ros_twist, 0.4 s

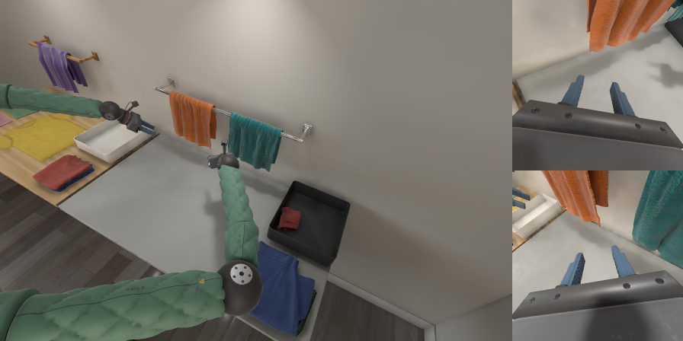R 962 -233 236, 55 66 -52, 77 -64 0, 50. L 965 165 229, 56 -50 -66, -65 -76 3, 48. Base. Camera 250 -730 1011, 66 26 -70, 45 -89 9

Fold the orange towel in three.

right_twist: {linear: {x: 0.118, y: 0.103, z: -0.040}, angular: {x: 0.04, y: -0.01, z: 0.07}}
right_gripper: {position: 0.050}
left_twist: {linear: {x: 0.117, y: 0.040, z: -0.026}, angular: {x: -0.22, y: -0.28, z: -0.36}}
left_gripper: {position: 0.048}
cmd_vel: {linear: {x: 0.000, y: 0.000}, angular: {z: 0.000}}
